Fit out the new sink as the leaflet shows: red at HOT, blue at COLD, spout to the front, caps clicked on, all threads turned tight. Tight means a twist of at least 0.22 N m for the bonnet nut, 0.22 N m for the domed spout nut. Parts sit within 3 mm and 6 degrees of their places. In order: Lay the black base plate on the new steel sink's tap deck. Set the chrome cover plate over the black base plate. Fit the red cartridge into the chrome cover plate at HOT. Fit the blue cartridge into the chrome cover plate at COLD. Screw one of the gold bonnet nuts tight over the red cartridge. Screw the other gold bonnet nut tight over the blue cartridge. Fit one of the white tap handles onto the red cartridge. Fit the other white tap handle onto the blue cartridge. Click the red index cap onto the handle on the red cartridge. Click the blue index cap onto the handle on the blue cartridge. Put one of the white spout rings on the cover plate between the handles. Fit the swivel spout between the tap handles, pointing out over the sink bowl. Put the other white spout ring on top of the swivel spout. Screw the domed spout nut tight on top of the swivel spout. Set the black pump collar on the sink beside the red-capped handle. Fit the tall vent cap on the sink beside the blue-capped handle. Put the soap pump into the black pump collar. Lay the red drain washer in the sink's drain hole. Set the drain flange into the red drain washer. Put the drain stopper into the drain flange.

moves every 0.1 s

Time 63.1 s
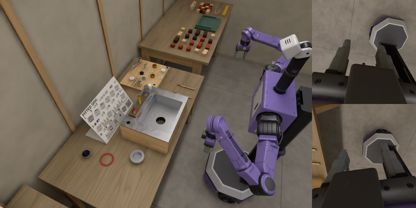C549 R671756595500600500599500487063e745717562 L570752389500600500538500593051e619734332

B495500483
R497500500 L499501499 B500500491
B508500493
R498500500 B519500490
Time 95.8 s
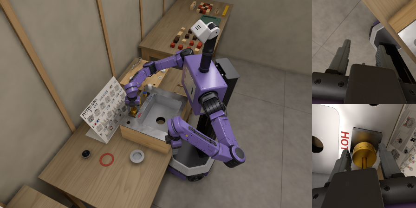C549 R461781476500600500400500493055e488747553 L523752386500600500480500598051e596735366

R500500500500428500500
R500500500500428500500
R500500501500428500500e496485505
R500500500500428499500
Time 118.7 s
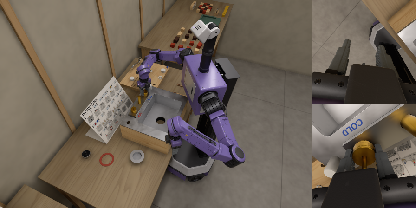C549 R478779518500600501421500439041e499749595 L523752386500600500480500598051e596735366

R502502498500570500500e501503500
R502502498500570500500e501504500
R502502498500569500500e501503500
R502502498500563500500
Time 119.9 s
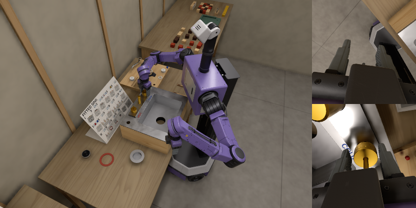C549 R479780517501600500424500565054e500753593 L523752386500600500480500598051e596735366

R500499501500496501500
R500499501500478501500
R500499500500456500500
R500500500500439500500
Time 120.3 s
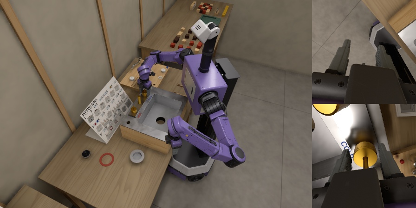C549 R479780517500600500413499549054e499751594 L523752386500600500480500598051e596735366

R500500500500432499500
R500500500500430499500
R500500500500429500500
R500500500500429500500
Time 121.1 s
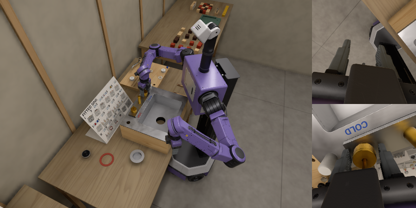C549 R479780517500600501450501414054e497738598 L523752386500600500480500598051e596735366

R500500500499429500500
R500500500499429500500
R500499500500428500500
R500499500500428500500
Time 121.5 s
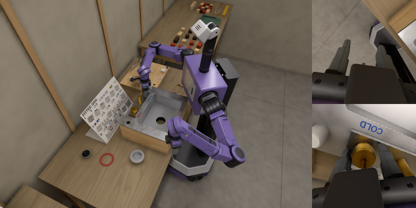C549 R479780517500600500526500403054e497734598 L523752386500600500480500598051e596735366

R500499500500428500500
R500500500500429499500e500489502
R500500501500429499500
R500500501500429499500
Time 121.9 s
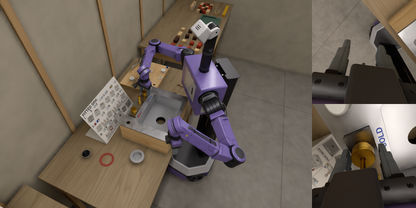C549 R479780517500600501587500451054e497730599 L523752386500600500480500598051e596735366

R500500500500428500500
R500500500500428500500
R500500500500428500500e500490500
R500500500500429499500
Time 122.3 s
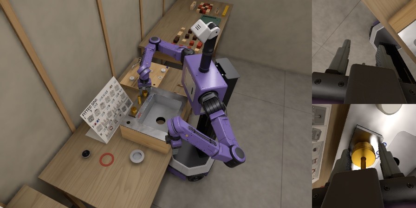C549 R479780517500600501596500528054e497725599 L523752386500600500480500598051e596735366

R500500500500430499500
R500499500500437500500
R500500500500446500500
R500500500500459500500
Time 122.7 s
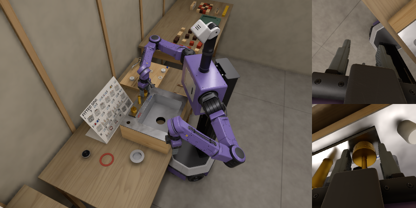C549 R479780517500600501554500584054e497722599 L523752386500600500480500598051e596735366

R500500500500471500500
R500500500500483499500
hold
hold
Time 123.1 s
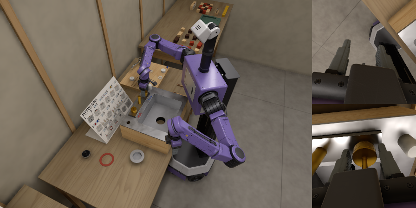C549 R479780517500600500530499595054e497720599 L523752386500600500480500598051e596735366

hold
hold
R500500501500500500460
R500500501500500500460
R500500500500500500460
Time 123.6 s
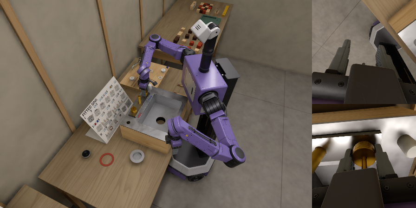C549 R479780517501600501529499596042e497720599 L523752386500600500480500598051e596735366

R500500500500500501490
R500500500500504501490
R500500500500522501490e500507501
R500500500500544500500
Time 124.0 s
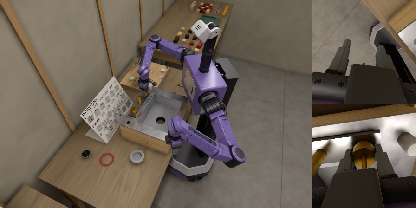C549 R479780517500600501540499592042e497721599 L523752386500600500480500598051e596735366

R500500500500561500500
R500500500500569501500
R500500500500571501500
R500500500500571501500e499512501
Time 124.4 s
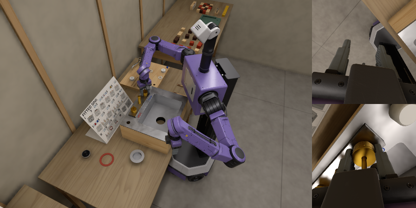C549 R479780517501600501591499540042e497724599 L523752386500600500480500598051e596735366

R501500501500571501500
R501500501500572501500
R501500501500572501500e501516500
R502500501500572501500
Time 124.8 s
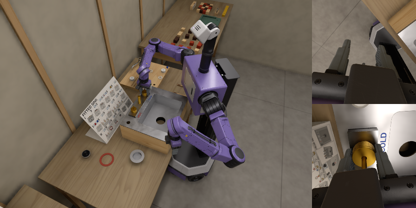C549 R478780517501600500593499463042e497728599 L523752386500600500480500598051e596735366

R502500501501572501500
R502500501501572501500
R503500500501572500500
R503500500501571500500
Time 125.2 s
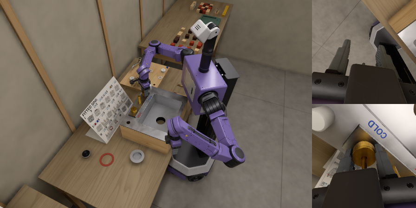C549 R478780517500600500539500408042e497732599 L523752386500600500480500598051e596735366

R503500500501571500500e500516497
R503500500501571500500
R503500499501572500500
R503500499501572500500
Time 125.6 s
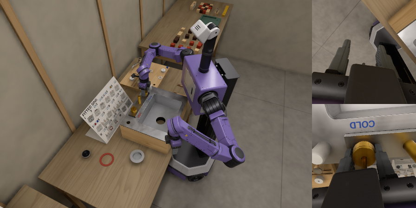C549 R478780518500600500461500408042e498737598 L523752386500600500480500598051e596735366

R503500499501572500500
R503500498500571500500e501518494
R503500498500571500500
R503500498500571500500
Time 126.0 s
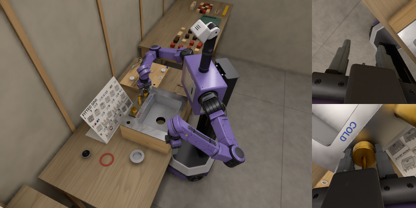C549 R478780518499600500407500463042e498742597 L523752386500600500480500598051e596735366

R502500498500572500500
R502500498500570500500
R502500497500563500500
R501500497499553500500
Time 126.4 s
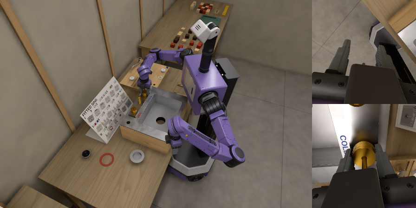C549 R479781518500600501407500536042e499748596 L523752386500600500480500598051e596735366

R501500497499540500500
R501500498500529500500
R501500498500517500500e501508496
R500500498500509500513
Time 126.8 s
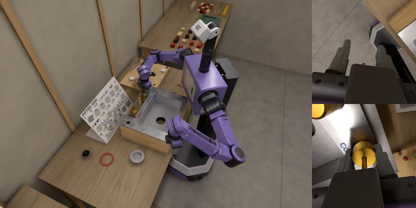C549 R479781518500600501423500564042e499751595 L523752386500600500480500598051e596735366

hold
R500500498
hold
R501500500499496500500
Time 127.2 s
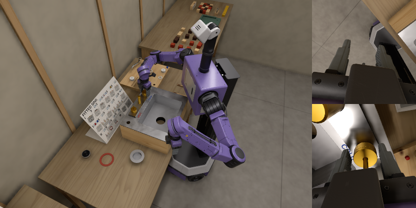C549 R479781517500600501424500565055e499752594 L523752386500600500480500598051e596735366

R500500500499477500500
R500500500500456500500
R500500500500439500500
R500500500500432500500
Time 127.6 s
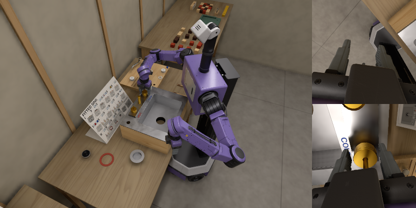C549 R479781517500600500403500524055e499749595 L523752386500600500480500598051e596735366

R500500500500429500500
R500499500500429500500
R500499501500428500500
R500499500500428499500e498484504
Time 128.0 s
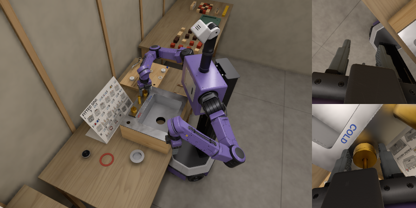C549 R479781517500600501415500448055e498742597 L523752386500600500480500598051e596735366

R500500500500428499500
R500500500500429500500
R500500501500429500500
R500500500499429500500
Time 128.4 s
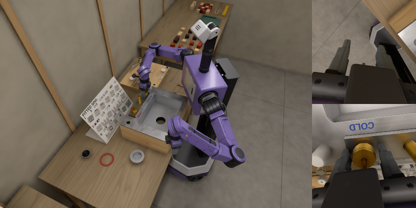C549 R479781517500600501477501403055e497737598 L523752386500600500480500598051e596735366

R501500500500428499500e499487502
R500500500500428499500
R500500500500428500500
R500499500499429500500
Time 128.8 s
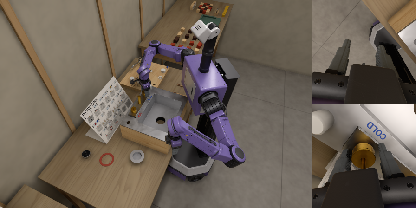C549 R479781517500600501554501416055e497733598 L523752386500600500480500598051e596735366

R500499500499429500500
R500499500500429500500e500489501
R500500500500428500500
R500500500500428500500
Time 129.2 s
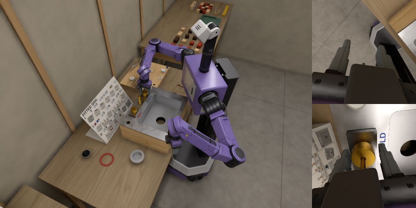C549 R479781517500600500598500479055e497728599 L523752386500600500480500598051e596735366

R500500500500428499500
R500500501500429499500
R500500501500429499500e500488499
R500500500500430500500
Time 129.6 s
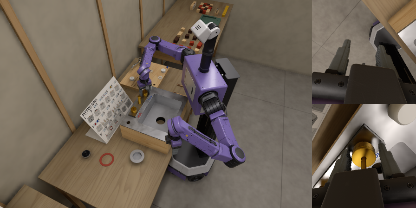C549 R479781517500600500584500555055e497724599 L523752386500600500480500598051e596735366

R500500500500437500500
R500499500500446500500
R500499500500459500500
R500500500500471500500e500498500
